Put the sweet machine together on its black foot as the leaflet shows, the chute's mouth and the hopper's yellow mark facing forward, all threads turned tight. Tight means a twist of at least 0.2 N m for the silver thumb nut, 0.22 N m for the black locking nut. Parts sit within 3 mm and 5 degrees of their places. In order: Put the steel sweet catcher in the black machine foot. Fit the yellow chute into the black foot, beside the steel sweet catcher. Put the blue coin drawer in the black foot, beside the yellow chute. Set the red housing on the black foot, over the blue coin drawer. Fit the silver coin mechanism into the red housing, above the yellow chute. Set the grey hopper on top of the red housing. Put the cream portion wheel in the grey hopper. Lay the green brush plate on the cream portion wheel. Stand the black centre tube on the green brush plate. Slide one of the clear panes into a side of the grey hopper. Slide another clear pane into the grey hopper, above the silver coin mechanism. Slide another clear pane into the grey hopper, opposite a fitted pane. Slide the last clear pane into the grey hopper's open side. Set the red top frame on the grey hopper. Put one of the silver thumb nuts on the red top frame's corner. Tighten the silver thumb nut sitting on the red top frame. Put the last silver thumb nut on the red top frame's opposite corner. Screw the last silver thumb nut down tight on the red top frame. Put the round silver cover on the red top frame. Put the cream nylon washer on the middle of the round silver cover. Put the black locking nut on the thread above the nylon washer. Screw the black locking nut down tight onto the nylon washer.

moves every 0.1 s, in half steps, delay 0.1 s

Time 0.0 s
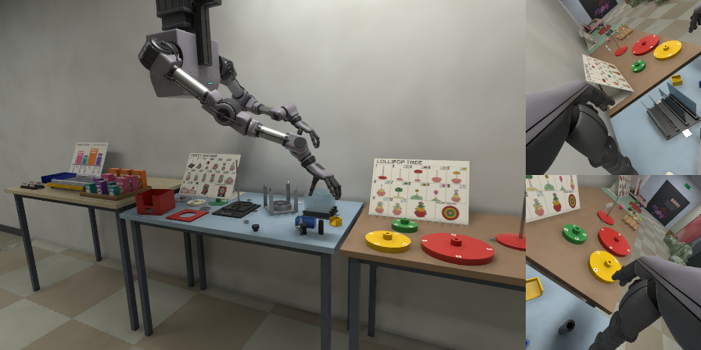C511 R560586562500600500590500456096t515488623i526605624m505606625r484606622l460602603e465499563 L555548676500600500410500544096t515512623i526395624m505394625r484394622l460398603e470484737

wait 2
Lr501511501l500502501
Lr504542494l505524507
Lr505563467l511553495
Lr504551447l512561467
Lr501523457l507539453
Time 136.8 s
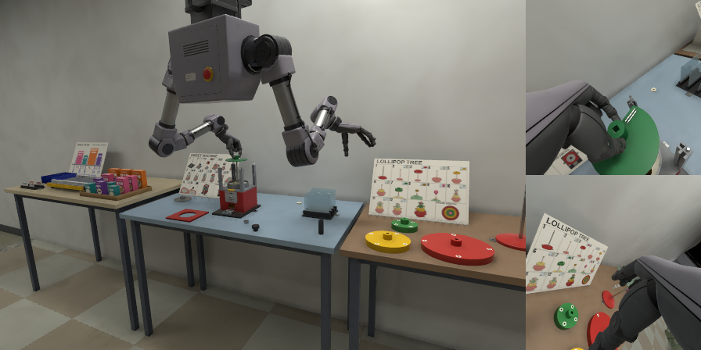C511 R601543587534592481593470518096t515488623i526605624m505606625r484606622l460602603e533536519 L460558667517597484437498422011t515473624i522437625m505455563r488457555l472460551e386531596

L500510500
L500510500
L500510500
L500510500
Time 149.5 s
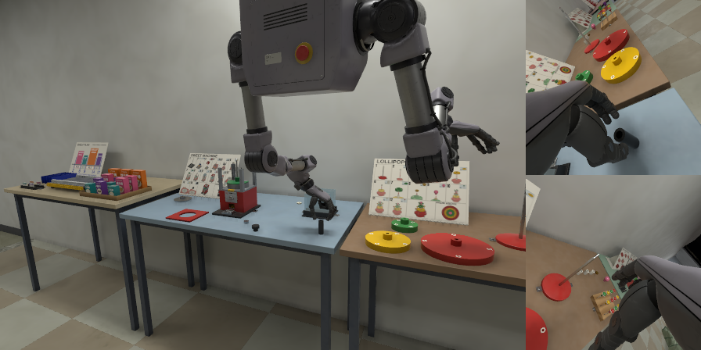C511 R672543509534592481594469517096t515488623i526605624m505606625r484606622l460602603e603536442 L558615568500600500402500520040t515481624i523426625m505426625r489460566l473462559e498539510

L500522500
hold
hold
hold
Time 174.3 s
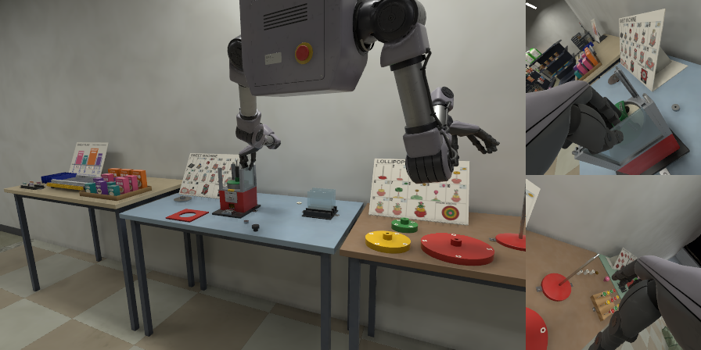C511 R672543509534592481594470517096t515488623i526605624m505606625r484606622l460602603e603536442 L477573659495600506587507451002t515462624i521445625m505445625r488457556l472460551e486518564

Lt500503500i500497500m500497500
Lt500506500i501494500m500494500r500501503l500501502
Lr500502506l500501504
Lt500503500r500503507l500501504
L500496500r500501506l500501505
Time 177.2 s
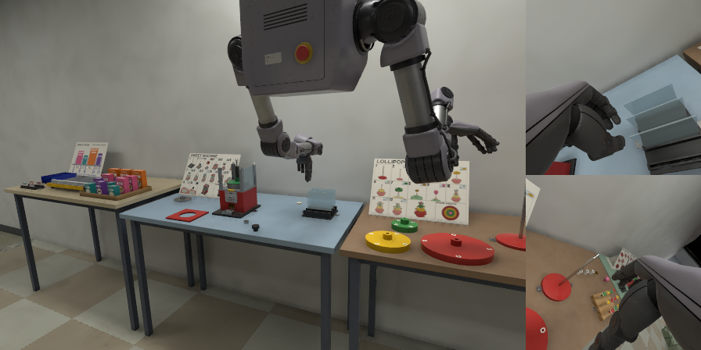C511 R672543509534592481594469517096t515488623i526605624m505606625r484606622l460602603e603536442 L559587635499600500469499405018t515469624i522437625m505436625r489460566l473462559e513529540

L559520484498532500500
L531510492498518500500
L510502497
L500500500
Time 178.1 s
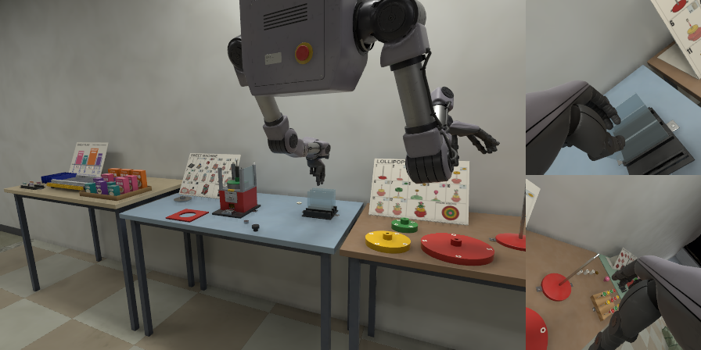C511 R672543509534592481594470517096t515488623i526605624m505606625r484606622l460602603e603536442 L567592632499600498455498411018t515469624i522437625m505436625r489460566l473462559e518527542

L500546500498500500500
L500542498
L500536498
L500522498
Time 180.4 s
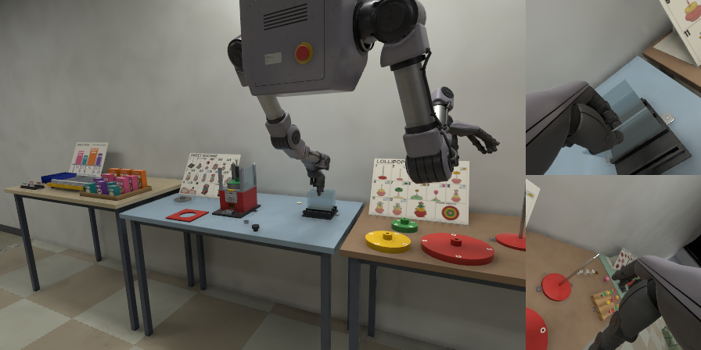C511 R672543509534592481594470517096t515488623i526605624m505606625r484606622l460602603e603536442 L567603632499600497455497411000t515461624i521447625m505448625r489460564l473462557e520524546

L498454502i499510496r500500497l500500498
L481432508500502500500t503480492l500500498
L449420517502506498500m500510495r500500497l500500498
L424418526502508498500i499512495r500500497l500499498
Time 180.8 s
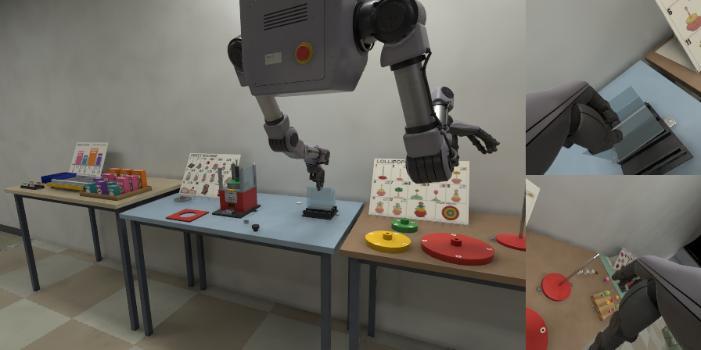C511 R672543509534592481594470517096t515488623i526605624m505606625r484606622l460602603e603536442 L562590634500600499454499411000t515460623i521447625m505448625r489460561l473462555e514528542

L411418531502510498500
L409418532502510498500t502481492r500499497l500499498
L407418532502510498500
L409420532500510498500
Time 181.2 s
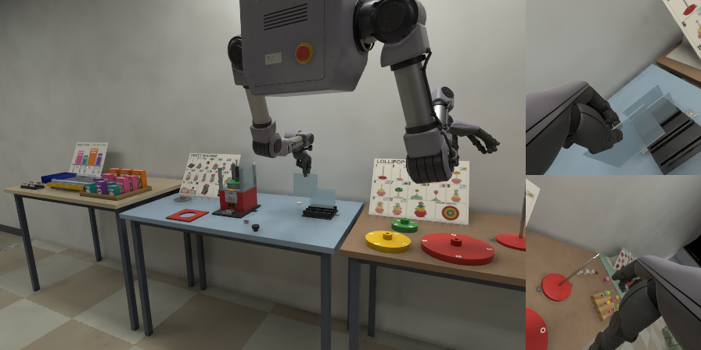C511 R672543509533592481594470517096t515488623i526605624m505606625r484606622l460602603e603536442 L545575639501600501448501414000t515460623i521447625m505448625r488459557l473461553e496530546

L409420532501510496500m500509495r500499499l500499499
L407418534503512496500
L407418532502512498500
L407418532502510498500
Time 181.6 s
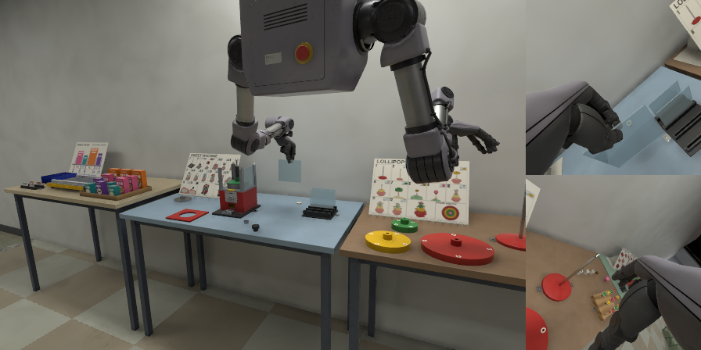C511 R672543509533592481594470517096t515488623i526605624m505606625r484606622l460602603e603536442 L526558646503600502441504419000t515460623i521447625m505448625r488458556l472460552e473523555

L409418532503510496500
L411420532501510496500
L413422531501510496500
L428436525503508496500
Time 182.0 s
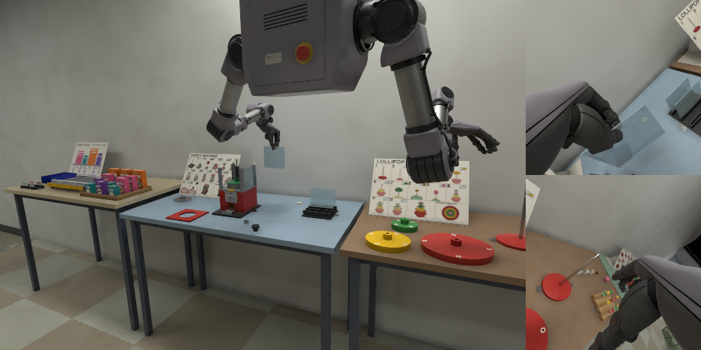C511 R671543509533592481594470517096t515488623i526605624m505606625r484606622l460602603e603536442 L508541653505600504436506424000t515460623i521447625m505448625r488458556l472460552e451507562

L441450520
L464468513500502498500
L485486506
hold
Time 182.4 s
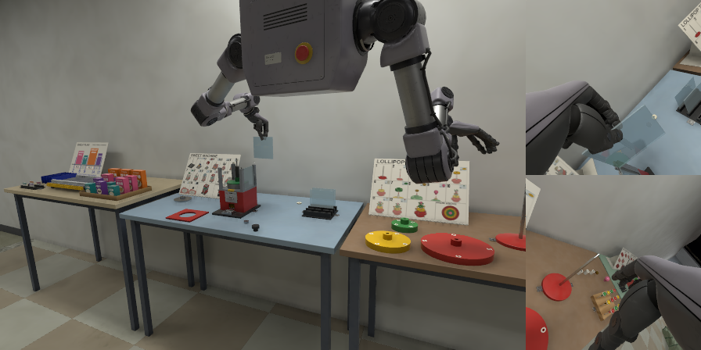C511 R672543509533592481594470517096t515488623i526605624m505606625r484606622l460602603e603536442 L497532656507600504433508426000t515460623i521447625m505448625r488458556l472460552e442497564

hold
hold
B500502505
B499508519
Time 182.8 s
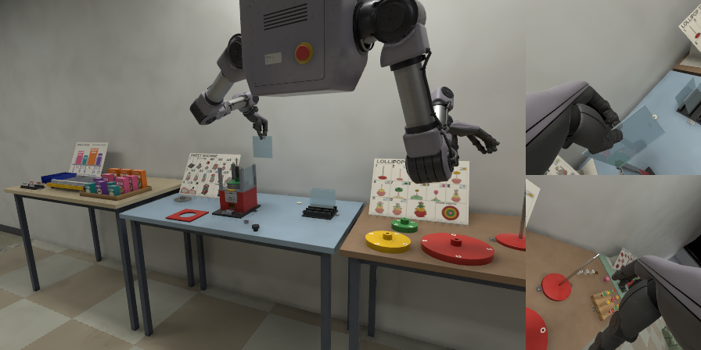C511 R671543509534592481594469518096t515488623i526605624m505606625r484606622l460602603e603536442 L496532656507600504434508426000t515460623i521447625m505448625r488458556l472460552e442497564

B498515538
L496498501 B497519551
B497520553
B498516544
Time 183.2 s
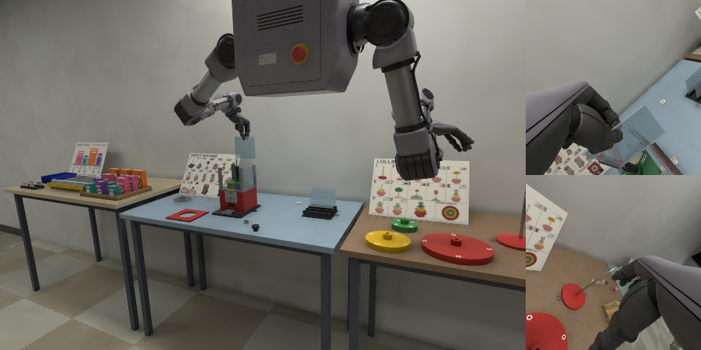C511 R658543531536592485591470530096t515488623i526605624m505606625r484606622l460602603e599536455 L465532654506600505444508418000t515460623i521447625m505448625r488458556l472460552e423497555

B499510528
hold
hold
hold
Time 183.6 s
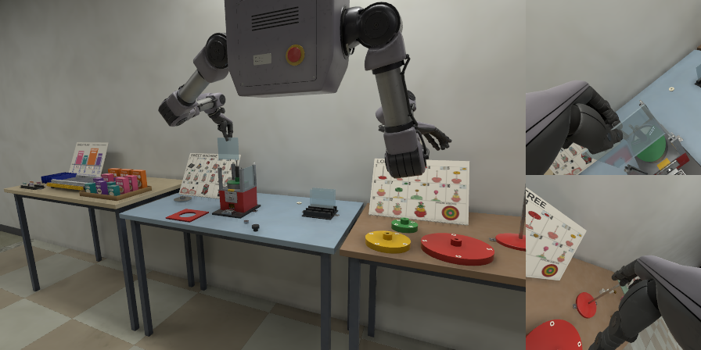C511 R652543539537592487589469534096t515488623i526605624m505606625r484606622l460602603e597536460 L454532652506600506448508415000t515460623i521447625m505448625r488458556l472460552e417497551

hold
hold
hold
L496520497
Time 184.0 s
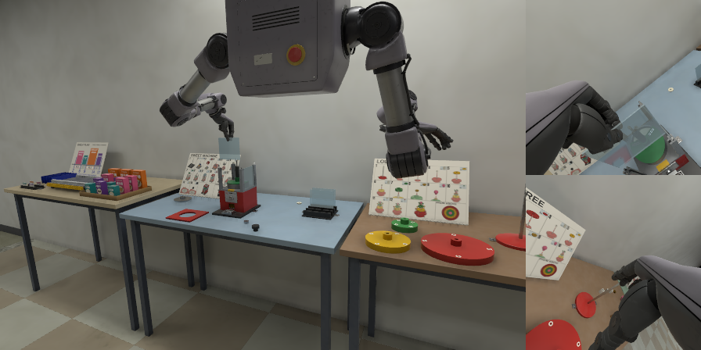C511 R653543538537592487589470534096t515488623i526605624m505606625r484606622l460602603e597536460 L454532652506600506448508415000t515460623i521447625m505448625r488458556l472460552e417497551

L492536497
L494530497
hold
hold
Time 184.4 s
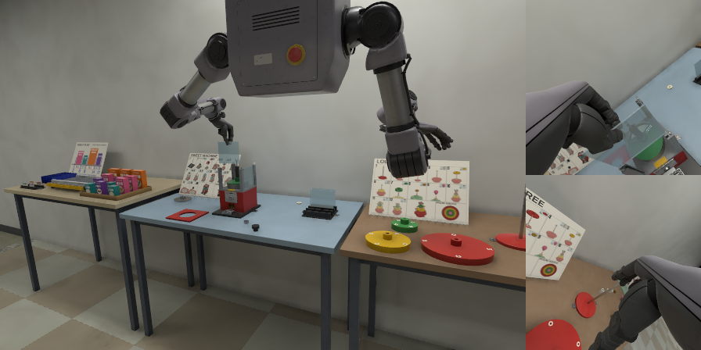C511 R652543539537592487589470534096t515488623i526605624m505606625r484606622l460602603e597536460 L453537652506600506448508415000t515460623i521447625m505448625r488458556l472460552e417499550

hold
hold
L500500500
hold
hold
L502500500
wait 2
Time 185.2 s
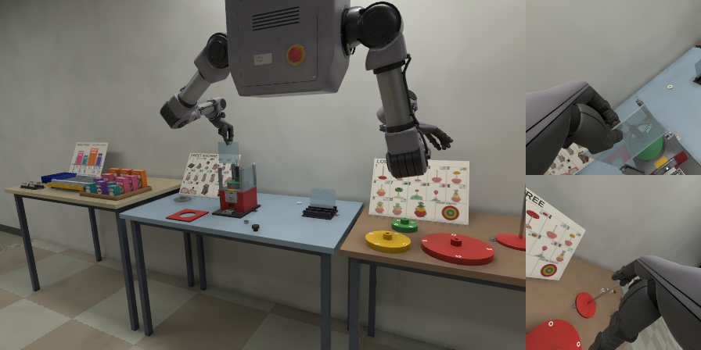C511 R652543539537592487589470534096t515488623i526605624m505606625r484606622l460602603e597536460 L453537652506600506448508415000t515460623i521447625m505448625r488458556l472460552e418499550

L500500500
L500502500
L502510498
L502518498502500498500
L502524498
L500522500
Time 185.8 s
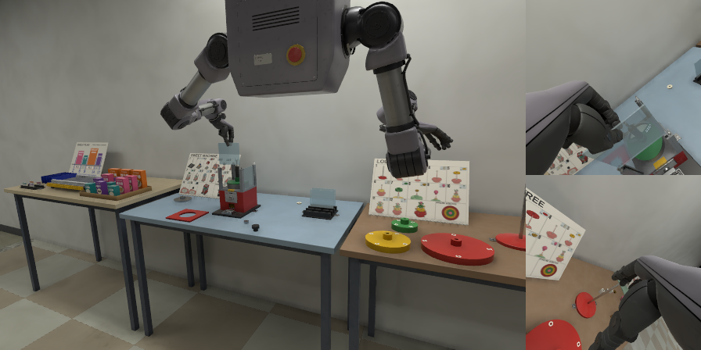C511 R652543539537592487589470534096t515488623i526605624m505606625r484606622l460602603e597536460 L453540651507600506448509415000t515460623i521447625m505448625r488458556l472460552e418501549

L502514500
hold
L500500500
hold
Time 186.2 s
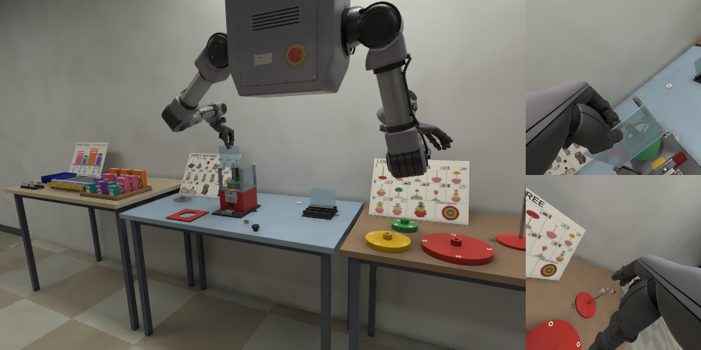C511 R652543539537592487589470534096t515488623i526605624m505606625r484606622l460602603e597536460 L454542651507600507448509415000t515460623i521447625m505448625r488458556l472460552e419502549

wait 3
L500502502
L498506502
L498508500
L500510500
L500510500
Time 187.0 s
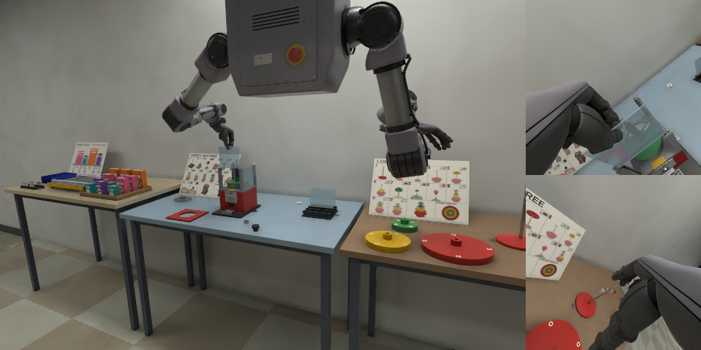C511 R652543539537592487589470534096t515488623i526605624m505606625r484606622l460602603e597536460 L453543651507600506448509415000t515460623i521447625m505448625r488458556l472460552e420502549

L500508500
L500508500
L500510500
L500508500
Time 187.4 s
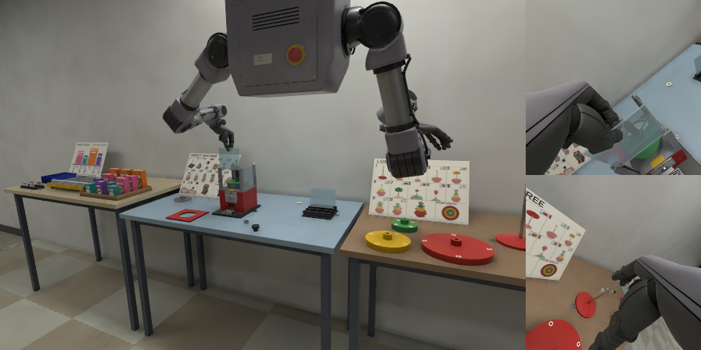C511 R652543539537592487589470534096t515488623i526605624m505606625r484606622l460602603e597536460 L454546651507600507448509415000t515460623i521447625m505448625r488458556l472460552e420504549

hold
Lt501482492r500499500l500499499
hold
hold
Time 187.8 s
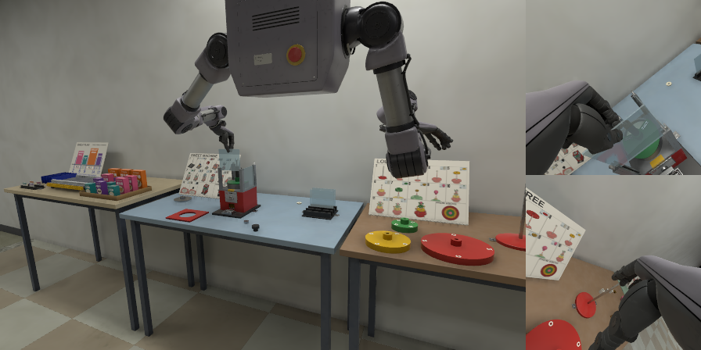C511 R652543539537592487589470534096t515488623i526605624m505606625r484606622l460602603e597536460 L453546651507600507448509415000t515460623i521447625m505448625r488457556l472460551e421504549

L500524500
L500548500
L502564498
L500566500
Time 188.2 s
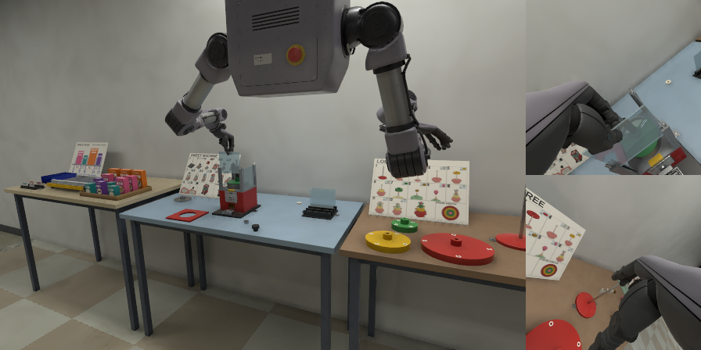C511 R652543539537592487589469534096t515488623i526605624m505606625r484606622l460602603e597536460 L454553651507600506448509415000t515460623i521447625m505448625r488457556l472459551e424508548

L500568500
L500566500
L500560500
L500550500
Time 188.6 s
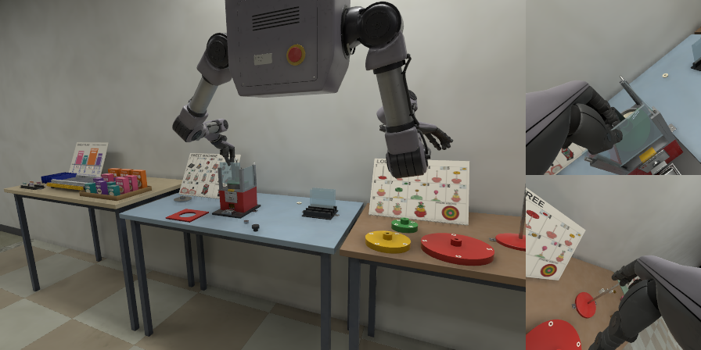C511 R652543539537592487589469534096t515488623i526605624m505606625r484606622l460602603e597536460 L454569651507600506448509415000t515460623i521447625m505448625r488457556l472459551e431513548

L500528500
hold
hold
hold
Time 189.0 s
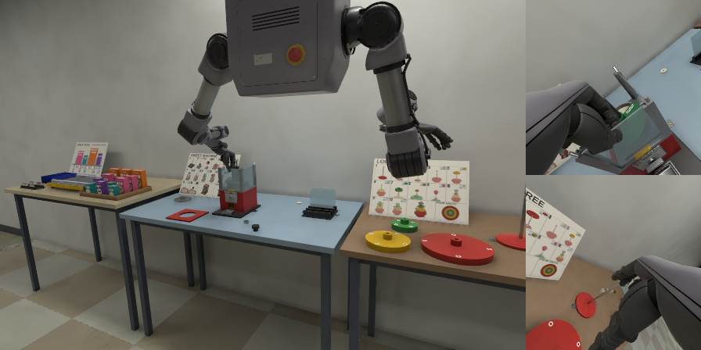C511 R652543539537592487589470534096t515488623i526605624m505606625r484606622l460602603e597536460 L454572652507600507448509415000t515461624i521447625m505448625r488457556l472459551e433514548

L500502500t501491497i499506498m500505498
Lt501500500i500501500m500501500
Lt500501500i500499500m500499500
hold
Lt499500500i500499500m500499500
Lt500501500i500499500m500499500
Lt500505500i501494500m500494500
